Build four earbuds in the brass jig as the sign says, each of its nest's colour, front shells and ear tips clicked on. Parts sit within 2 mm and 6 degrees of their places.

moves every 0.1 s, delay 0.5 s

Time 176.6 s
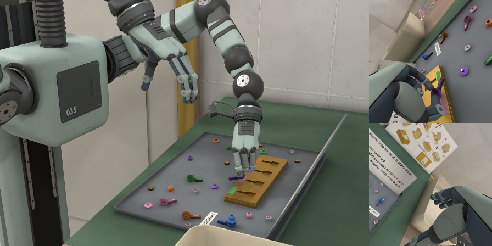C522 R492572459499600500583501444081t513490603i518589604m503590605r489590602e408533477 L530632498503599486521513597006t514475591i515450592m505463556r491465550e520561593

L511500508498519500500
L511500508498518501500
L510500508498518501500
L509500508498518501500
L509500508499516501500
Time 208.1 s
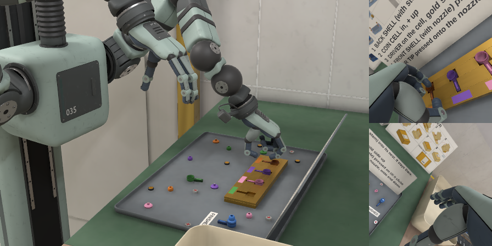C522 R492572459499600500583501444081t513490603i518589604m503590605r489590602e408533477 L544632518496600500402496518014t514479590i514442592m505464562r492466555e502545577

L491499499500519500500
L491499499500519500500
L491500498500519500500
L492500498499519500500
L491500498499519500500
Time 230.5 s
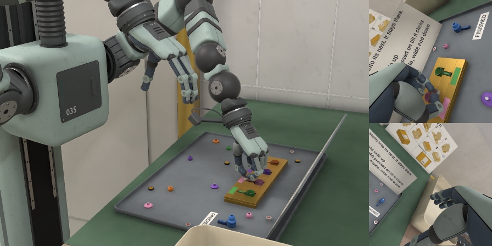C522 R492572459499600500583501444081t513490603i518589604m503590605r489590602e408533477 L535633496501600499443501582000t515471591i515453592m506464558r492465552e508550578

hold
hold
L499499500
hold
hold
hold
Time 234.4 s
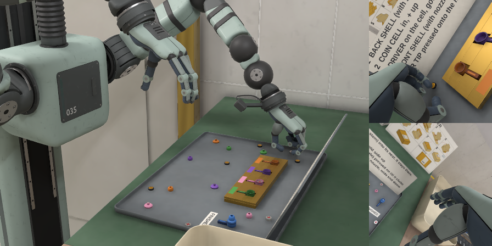C522 R492572459499600500583501444081t513490603i518589604m503590605r489590602e408534477 L563635533500600499421501562010t515477591i514445592m506464562r492466555e515551603

hold
hold
L499502500t500498500i500502500
L499505500t500498499i501502499
L499505500t500498499i501503499m500500499r500500498
L499504500t500498500i500501500m500500501r500500501
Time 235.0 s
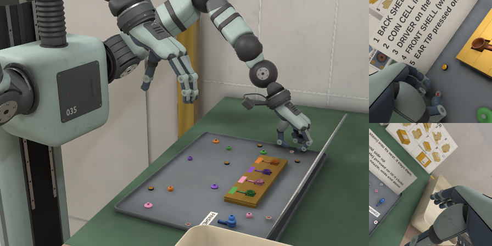C522 R492572459499600500583501444081t513490603i518589604m503590605r489590602e408534477 L567636540500600499418501558010t515477591i514445592m506464562r492466555e516552608

L499502500t500499500i500502500m500500499r500500499
L499501500m500500498r500500499
Lt500499500i500502500m500500501r500500501
Lt500497500i501505500m500500501r500500501
Lt500496500
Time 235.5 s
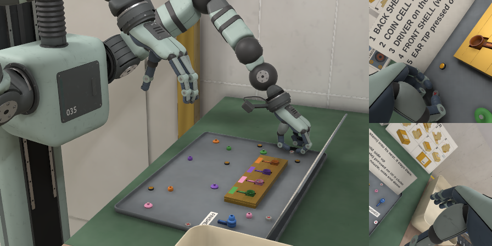C522 R492572459499600500583501444081t513490603i518589604m503590605r489590602e408534477 L567638540500600499418501558007t515475590i515447591m506464562r492466554e517553608

Li501505500
Lt500501500i499500500
Lt500500499i500501499m500500499r500500499
Lm500500498r500500498
L499498501t500498499i500503499
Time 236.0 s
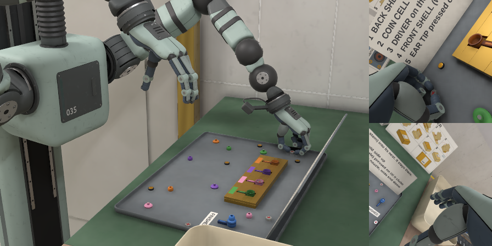C522 R492572459499600500583501444081t513490603i518589604m503590605r489590602e408534477 L567639540500600499418501558003t515473590i516451592m506464562r492466555e517554607

L499496501m500500498r500500498
L499493500m500500498
L499492500r500499498
L499494500t500497499
hold
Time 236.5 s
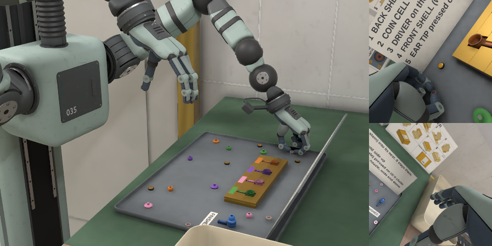C522 R492572459499600500583501444081t513490603i518589604m503590605r489590602e408534477 L567639540500600499418501558002t515472590i516452591m506464561r492466554e517554607

hold
hold
L494496493
L488493485
L481491476e497496481
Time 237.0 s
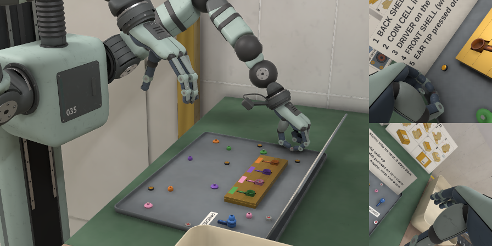C522 R492572459499600500583501444081t513490603i518589604m503590605r489590602e408534477 L567636540500600499418501558001t515472590i515453592m506464559r492465552e516552608

L477491470e495495476
L476494468501499500500e494496473
L477496471
L482498478500500500500
L488499485
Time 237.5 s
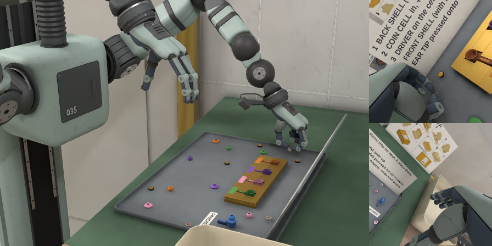C522 R492572459499600500583501444081t513490603i518589604m503590605r489590602e408534477 L564635536500600499418501558001t514472590i515453592m506464559r492465551e515551606

L494499493
hold
hold
hold
hold
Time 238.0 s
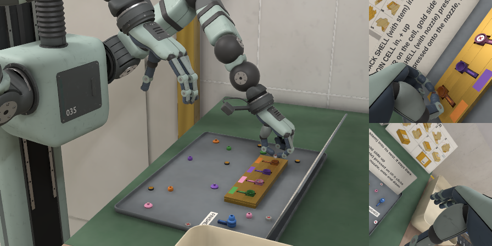C522 R492572458499600500583501444081t513490603i518589604m503590605r489590602e408534477 L553633521500600500418500557001t514472590i515453592m506464559r492465551e512549593

L500502501
L500504501
L501503501
L501501501
L501501501
L501501501
L500501501
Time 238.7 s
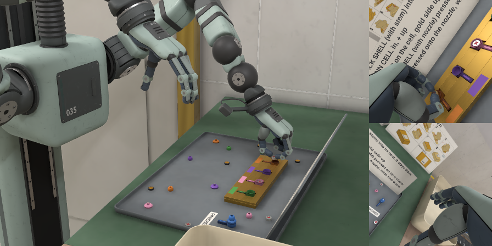C522 R492572459499600500583501444081t513490603i518589604m503590605r489590602e408534477 L552633520500600500418500557001t514472590i515453592m506464559r492465551e512549592

L499502500
L498501500
hold
L499499501
hold
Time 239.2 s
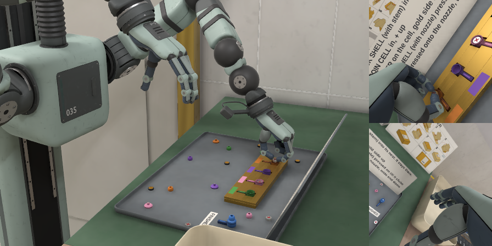C522 R492572459499600500583501444081t513490603i518589604m503590605r489590602e408534477 L553634520500600500418500557001t514472590i515453592m506464559r492465551e512550591

hold
Lt500499500i500501499
L499499501500501500500t500501500i500501500
Li500499500
Lt500501500
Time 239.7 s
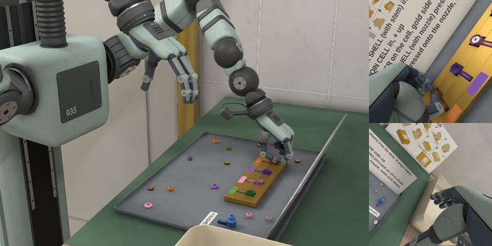C522 R492572459499600500583501444081t513490603i518589604m503590605r489590602e408534477 L553635520500600500418500557001t514472590i515453592m506464559r492465551e512550591

Lt500502500i499495500m500500501r500500501
Lt500506501i499492500m500500502r500501502
L500496500t500504500r500501503
L499493499500501499500t500502500m500500503r500501503
L498494494500504499500
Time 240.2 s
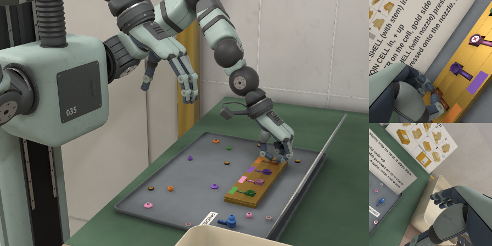C522 R492572459499600500583501444081t513490603i518589604m503590605r489590602e408534477 L552635520500600500419500558002t514473590i515453592m506464559r492465551e513550591

L496497488501508499500
L494499480502513498500
L493499473503517497500
L492498471503518497500
L492498471502518497500
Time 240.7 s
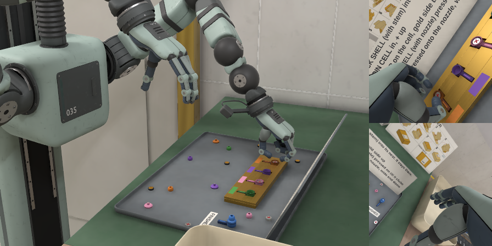C522 R492572459499600500583501444081t513490603i518589604m503590605r489590602e408534477 L552633519501600500419501559010t514477590i514445592m506464561r492466555e512549592

L493499471502518496500
L493500472502518496500
L493499472502518496500
L492500472501518496500
L492500472501518496500
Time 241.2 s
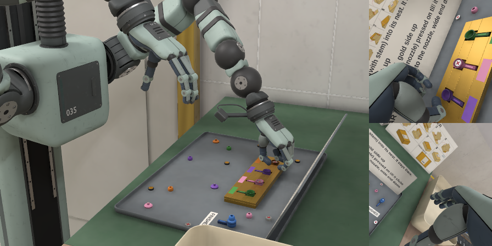C522 R492572459499600500583501444081t513490603i518589604m503590605r489590602e408534477 L549632506506600504439501579010t514477590i514444592m506464562r492466555e511551584

L493501472501518496500
L493501472500518496500
L492502473500518496500
L493503473500518496500
L493503473500518496500
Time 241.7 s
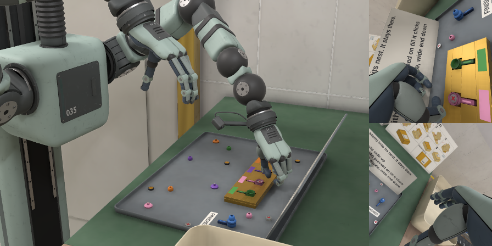C522 R492572459499600500583501444081t513490603i518589604m503590605r489590602e408534477 L545633491515599504469501595010t514477590i514444592m506464562r492466555e508555574

L493502474499517496500
L494502477499515496500
L495502483499512497500
L496501489499508498500
L498500495500504499500
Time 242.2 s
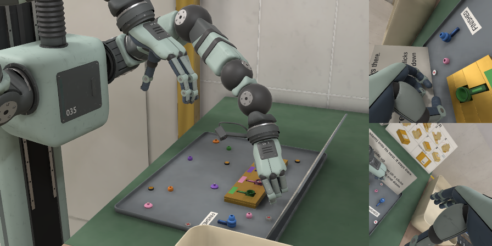C522 R492572459499600500583501444081t513490603i518589604m503590605r489590602e408534477 L542634475523597499503500600010t514477590i514444592m506464562r492466555e506563563

hold
hold
hold
hold
hold
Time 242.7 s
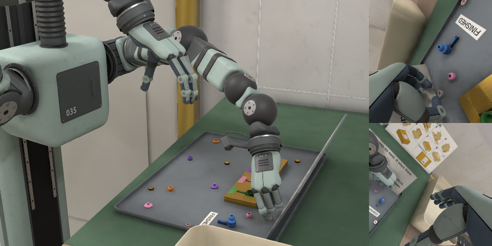C522 R492572458499600500583501444081t513490603i518589604m503590605r489590602e408534477 L539635464527596492525500597010t514477590i514444592m506464562r492466555e503573555

L500498502
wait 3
L499504502t500497500i500503500
L499508503t500498499i500502499m500500499r500500499
L499508502t500499500i500501500m499500500r500500501
L499505502i500501500r500500501
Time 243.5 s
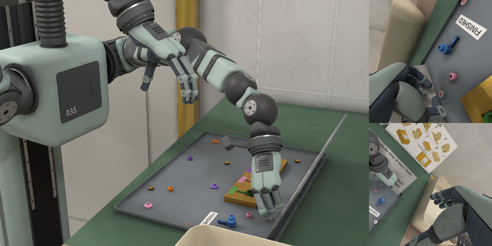C522 R492572458499600500583501444081t513490603i518589604m503590605r489590602e408534477 L539635464527596493526500597010t514477590i514444592m506464562r492466555e503574554

Lt500499500i500502500m500500499r500500499
L499500502t500499500i500501500m500500501r500499500
Li500502499m500499500r500500499
L500499501i500501500m500499501r500500501
Lt500496500i500505500
hold
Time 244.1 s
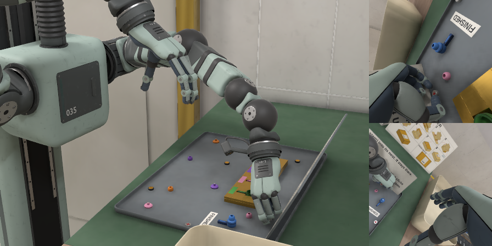C522 R492572458499600500583501444081t513490603i518589604m503590605r489590602e408534477 L539639464527596493526500597008t514475590i515446592m505464562r492466556e503575554

Li500505500
Lt500497500i501505500
Lt500501500i500501500
Lt500500499i500502499m500500499r500500498
Lt500498498i500503498m500500497
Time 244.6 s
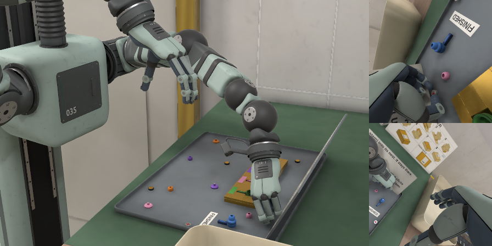C522 R492572458499600500583501444081t513490603i518589604m503590605r489590602e408534477 L539639464527596493526500597004t514473590i515450592m505463562r492466556e503575554

Lr500500497
L499498502t501497499
L499494502m500500498
L500489502r500499499
L499490501
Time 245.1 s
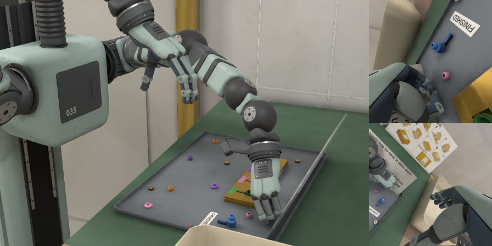C522 R492572458499600500583501444081t513490603i518589604m503590605r489590602e408534477 L539639464527596493526500597002t514472590i515453592m505463562r492466555e503575554

L499495501
hold
hold
hold
L501497511499497500500
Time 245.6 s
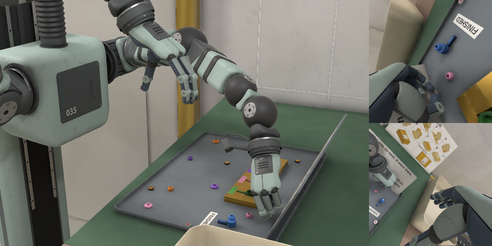C522 R492572458499600500583501444081t513490603i518589604m503590605r489590602e408534477 L539636464527596493526500597002t515472590i515453592m505463558r492466552e503574554

L502495521499493500500
L503493532500490500500
L503493540500487500500e509470530
L504493544500485500500
L504495543500486500500
L504497543500486500500
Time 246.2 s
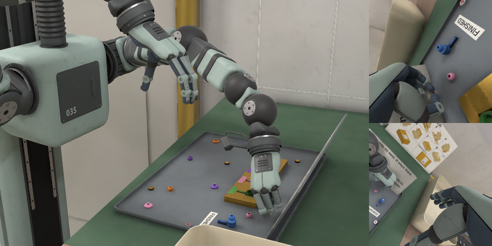C522 R492572458499600500583501444081t513490603i518589604m503590605r489590602e408534477 L539635465527596493524500597002t515472590i515453592m505463558r492465552e504572556

L504499543500486501500
L504499540501487501500
L504500536501488500500
L503500528500490500500
L502500520500493500500
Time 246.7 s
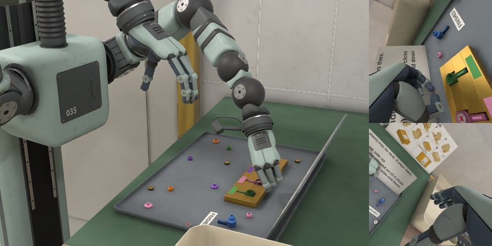C522 R492572459499600500583501444081t513490603i518589604m503590605r489590602e408534477 L542632486529596499500501600002t515472590i515453592m505463558r492465552e507555572

L500501511
hold
hold
hold
hold
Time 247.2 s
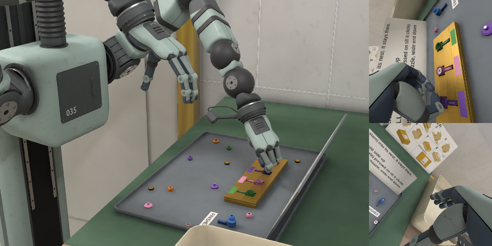C522 R492572459499600500583501444081t513490603i518589604m503590605r489590602e408534477 L545632506528596505477501597002t515472590i515453592m505463558r492465552e508547584

hold
L499499499
hold
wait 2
L500502501
L500503500
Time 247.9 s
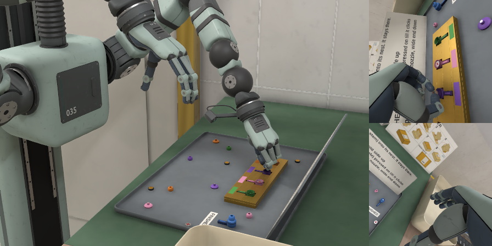C522 R492572459499600500583501444081t513490603i518589604m503590605r489590602e408534477 L545632509527596506474501597002t515472590i515453592m505463558r492465552e508546586

L500503500
L501502500
L501501500
L501501500
L501502500
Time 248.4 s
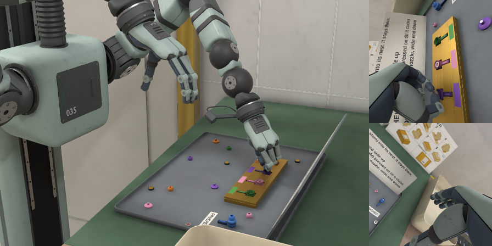C522 R492572459499600500583501444081t513490603i518589604m503590605r489590602e408534477 L545633508527596506474501597002t515472590i515453592m505463558r492465552e508547585

hold
hold
L499500501
hold
hold
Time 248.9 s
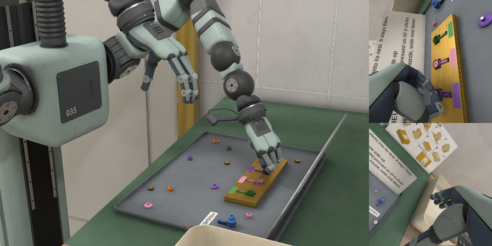C522 R492572459499600500583501444081t513490603i518589604m503590605r489590602e408534477 L546634508527596506474501597002t515472590i515453592m505463558r492465552e508548584

L499500501500499500500t500499500i500501500
L499500501500498500500t500501500i500501500
Li500499500
hold
Lt500502500i500498500
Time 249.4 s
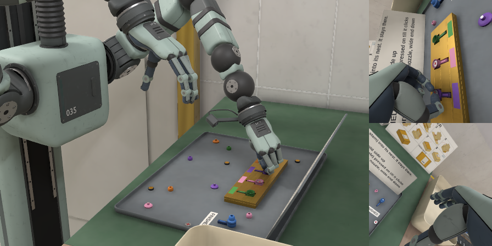C522 R492572459499600500583501444081t513490603i518589604m503590605r489590602e408534477 L546635508527596506474501597001t515472590i515453592m505463558r492465552e508548584

L500499501i499498500
L500495500t500506500i499494500
L500491500t500507501i499493500m500500502r500501502
L499493501t500503500m500501503r500501503
L499497501t500499500m500500503
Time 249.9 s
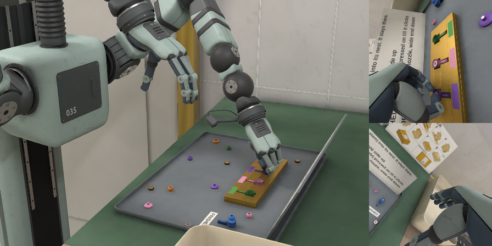C522 R492572459499600500583501444081t513490603i518589604m503590605r489590602e408534477 L546635508527596507473501596002t515472590i515452592m505463558r492465552e508548584

Lt500498500m500500502
Lm500500502r500500501
hold
Ri499500500m500494500r500499500
Ri497500500m500472495r500483501
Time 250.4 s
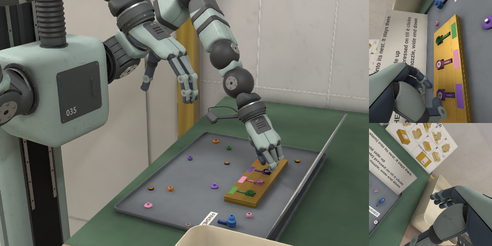C522 R492572459499600500583501444081t513490603i518589604m503590605r489590602e408534477 L546633508527596507473501596012t515478591i514445592m505464560r492466554e508547584

Ri496500500m501453477r501456489
Ri496500500m502457464r502447464
Rm502476467r502464455
Rr501488466
Rm500498493r500501487
Rm500499495r500500495
R499501501t500501501i500498501m500500496 L499498502500499500500
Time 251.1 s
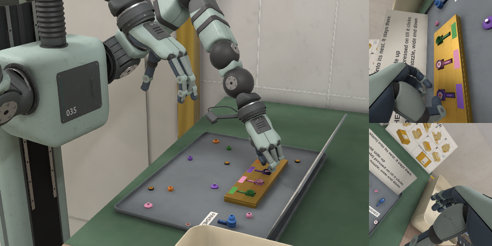C522 R492572459499600500583501444073t513490603i515589604m503561599r490569602e408534477 L546633508527596507473501596010t514477591i514444592m505464562r492466555e508547584

R500510501t500505501i500495501 L499494507500496501500
R502521502500499500500t500508501i500492498 L498489513499493502500
R503535502t500510497i500490493 L497483521499488503500e497489517
R504545502500498500500t500510494i500490489 L497478528498484504500
R505550502t500507494i500491489 L497476531498482504500
